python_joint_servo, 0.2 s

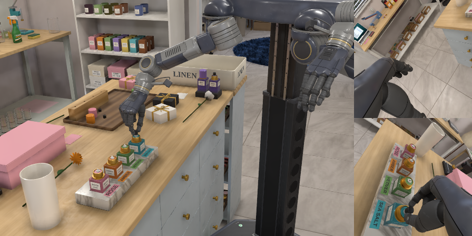R joints -45 98 114 101 -49 -56 -88, 539 -178 125, 3 1 -100, 98 21 3, 5, tips 15 32 125, 16 61 126, 7 44 65, -10 41 58, -22 41 52. L joints 92 79 -42 113 87 -102 13, 356 401 349, 0 0 -100, -100 0 0, 96, tips 15 12 123, 21 -106 124, 4 -106 125, -13 -107 122, -28 -104 102. Torso joints 688. Base. Camera 1259 902 737, -59 -70 -40, -75 66 -3
right.servo_j([-0.781, 1.702, 1.988, 1.761, -0.861, -0.979, -1.538])
right.gripper.move(0.005)
right.move_thumb(0.015, 0.032, 0.125)
right.move_index(0.016, 0.061, 0.126)
right.move_middle(0.007, 0.044, 0.065)
right.move_ring(-0.010, 0.041, 0.058)
right.move_little(-0.022, 0.041, 0.052)
left.servo_j([1.609, 1.381, -0.738, 1.966, 1.522, -1.787, 0.232])
left.gripper.move(0.096)
left.move_thumb(0.015, 0.012, 0.123)
left.move_index(0.021, -0.106, 0.124)
left.move_middle(0.004, -0.106, 0.125)
left.move_ring(-0.013, -0.107, 0.122)
left.move_little(-0.028, -0.104, 0.102)
torso.move(0.688)
base.move(0.000, 0.000, 0.000)

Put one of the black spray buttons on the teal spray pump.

right.servo_j([-0.792, 1.720, 1.969, 1.791, -0.881, -0.995, -1.538])
right.gripper.move(0.011)
right.move_thumb(0.015, 0.028, 0.125)
right.move_index(0.015, 0.066, 0.126)
right.move_middle(0.006, 0.044, 0.066)
right.move_ring(-0.010, 0.041, 0.059)
right.move_little(-0.021, 0.041, 0.053)
